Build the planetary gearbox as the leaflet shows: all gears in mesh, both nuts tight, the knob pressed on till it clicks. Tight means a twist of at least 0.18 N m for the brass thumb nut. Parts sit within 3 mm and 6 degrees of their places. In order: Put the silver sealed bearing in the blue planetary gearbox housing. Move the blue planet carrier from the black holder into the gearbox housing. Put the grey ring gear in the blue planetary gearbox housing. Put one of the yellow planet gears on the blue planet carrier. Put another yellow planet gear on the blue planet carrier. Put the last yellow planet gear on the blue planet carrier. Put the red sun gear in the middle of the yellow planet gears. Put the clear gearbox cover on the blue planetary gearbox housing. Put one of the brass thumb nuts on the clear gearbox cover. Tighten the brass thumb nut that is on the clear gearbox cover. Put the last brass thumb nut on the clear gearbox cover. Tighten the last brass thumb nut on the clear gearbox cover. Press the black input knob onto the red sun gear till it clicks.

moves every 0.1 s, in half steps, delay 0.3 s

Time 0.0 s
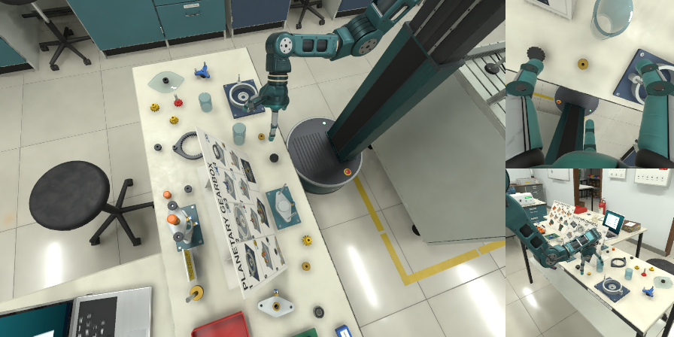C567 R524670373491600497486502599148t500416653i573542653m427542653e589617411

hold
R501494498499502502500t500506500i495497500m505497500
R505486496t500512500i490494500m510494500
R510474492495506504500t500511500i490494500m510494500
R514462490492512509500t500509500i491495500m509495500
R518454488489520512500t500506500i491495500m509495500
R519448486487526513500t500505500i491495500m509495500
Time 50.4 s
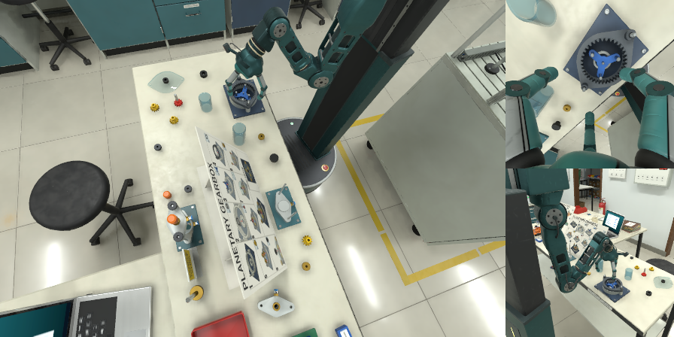C567 R505667398492600497587509548099t500439652i548528653m452528652e572657413

R507494400491464511500t500508500i490494500m510494500
R514494396493462504500t500509500i489494500m510494500
R519492392495462497500t500512500i489494500m510494500
R519490389495464494500t500512500i489494500m511494500
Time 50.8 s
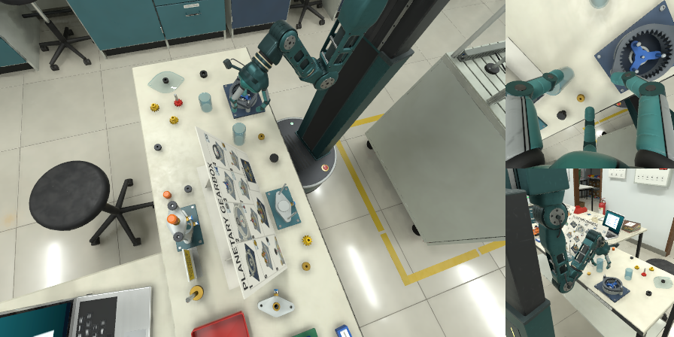C567 R506665378482598489571521567074t500449652i537521653m463521653e574657412

R521488388495464494500t500512500i494497500m509495500
R518486388495466494500t500512500i495497500m505497500
R515484388496466493500t500512500i496498500m503498500
R522486389496468493500t500503499i493496498m507496498
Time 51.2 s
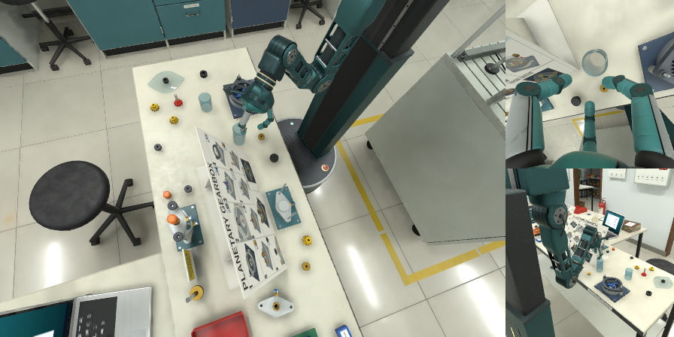C567 R510663355488598483552521583046t500463652i525514653m475514653e566656405

R534486394496468493500t500513495i480489491m520489491
R552484402496470493500t500501500i499499500m501499500
R565478410498474494500t500510497i491495496m508495496
R570472416497480497500t500497502i510506504m490506504
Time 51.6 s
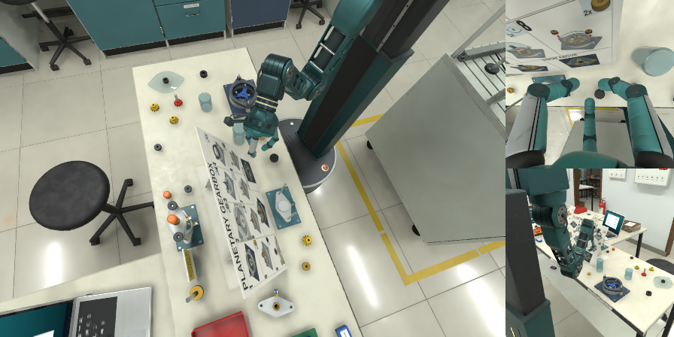C567 R515660332497598479532521592024t500474651i516509650m485509650e558652394

R569466415497482500500t500498502
R562466410497484500500
R551468404497484500500
R539478396499484499500
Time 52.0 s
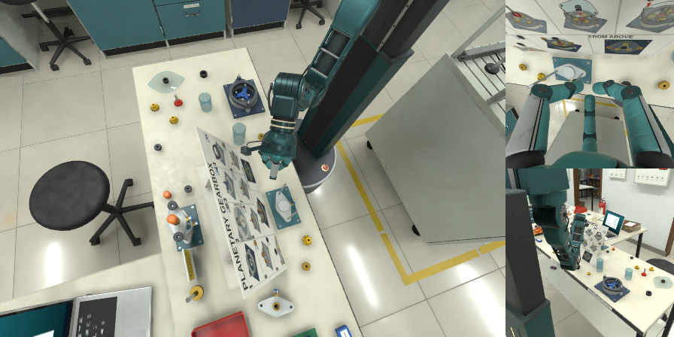C567 R529655314503598478517521596025t500477651i517510651m483510651e558648382

R532490391499480499500
R532512394499476501500
R537532403498472504500
R551552425497470511500
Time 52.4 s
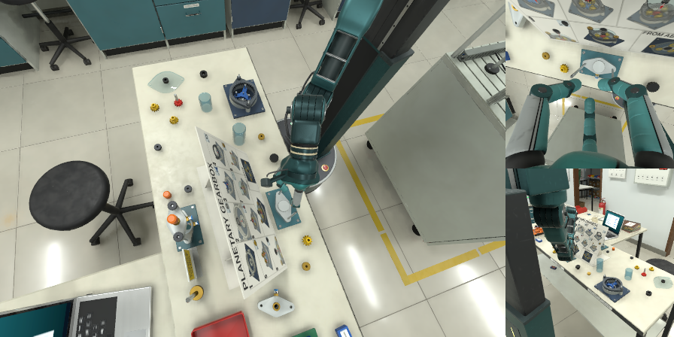C567 R539650292506597479505521598031t500476653i521512652m480512652e558640368

R564566448495472518500
R565570477493478519500
R554560495493484519500
R535542501495490512500
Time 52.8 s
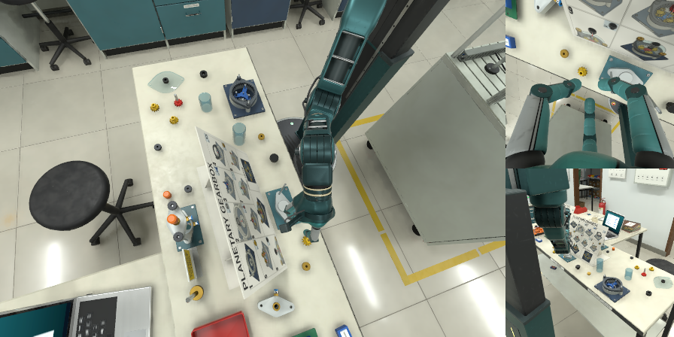C567 R549660276504598479483521596031t500476653i521512652m479512652e563637361

R521524497498494507500
R509512495
hold
hold
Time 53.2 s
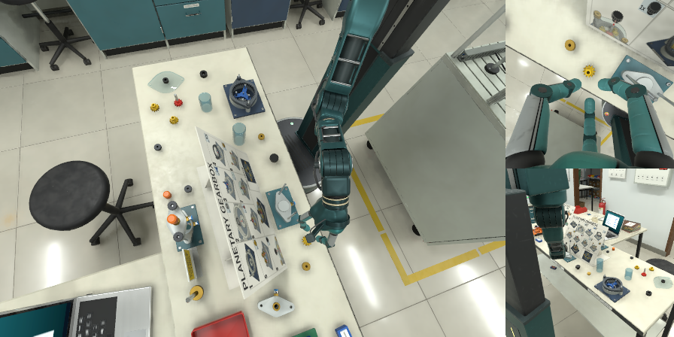C567 R557669275496597476473522594031t500476653i521512652m479512652e569641365

hold
hold
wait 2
R500506497
R499516493504498499500
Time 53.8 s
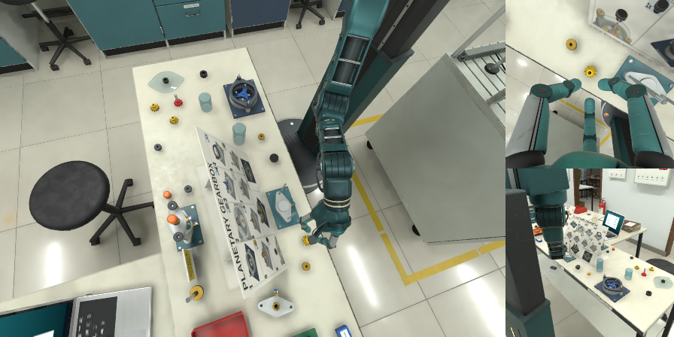C567 R558669274496597476473522594031t500476653i521512652m479512652e569641365

R498526489511498498500
R497534484517500498500
R495544480523498498500
R495550480526498496500
R497552484521498497500
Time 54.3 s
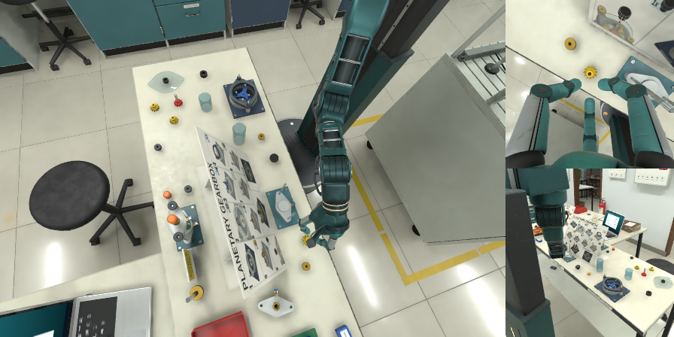C567 R557673273497598482472517595031t500476653i521512652m479512652e568638361

R499550490514500498500
R500540497507500499500
R500524500
R499512501
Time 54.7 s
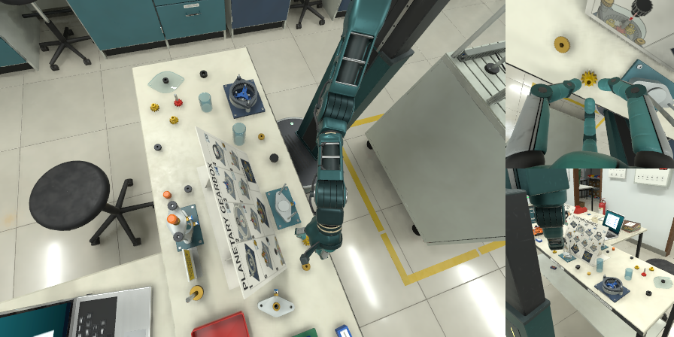C567 R557684270499600498471501596031t500476653i521512652m479512652e567629351

hold
hold
hold
Rt500503500i498499500m502499500
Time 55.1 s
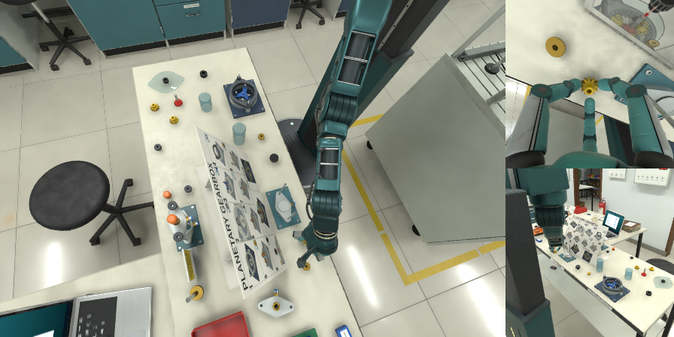C567 R557689269500600500472500596031t500476653i521512652m479512652e566628351

Rt500509500i493496500m506496500
Rt500512500i490494500m510494500
Rt500502499i497499499m502499499
Rt500506497i492495496m508495496
Rt500510495i487493493m513493493
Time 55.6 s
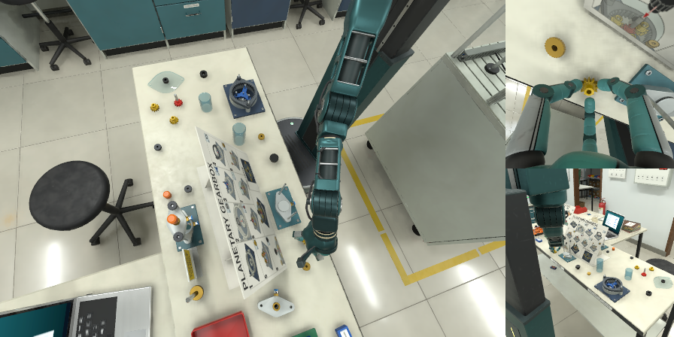C567 R557689269500600500472500596022t500482653i517510652m483510652e566628351

R500498500t500513495i485491493m515491493
R500490500
R500478500
R501456501493498501500i487492492
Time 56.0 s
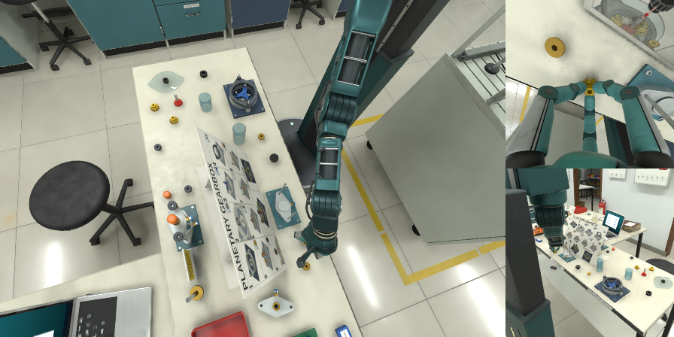C567 R557689269500600500472500596011t500486651i512507651m488507651e566628351

R501436504486498502500
R497416511476498503500
R495404518468498507500
R493400531466500507500
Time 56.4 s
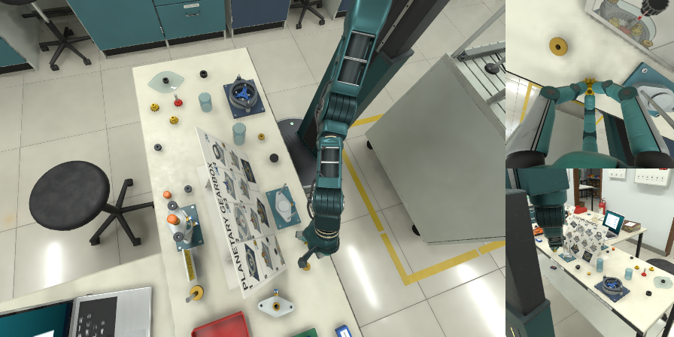C567 R557682269499600497471503596010t500486652i512507652m488507652e567631354

R486402542466500507500
R477418561473502506500
R471436579486504505500
R463462594497508503500
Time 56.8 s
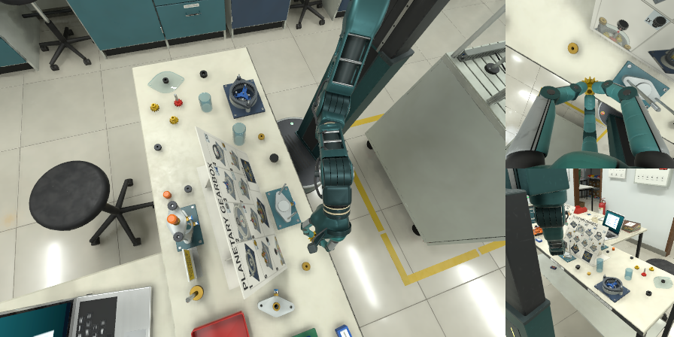C567 R556662274495596474470523592010t500486652i511507651m488507652e567640364

R459484601501510501500
R456498604504512502500
R454502602506512500500
R450502601506514500500
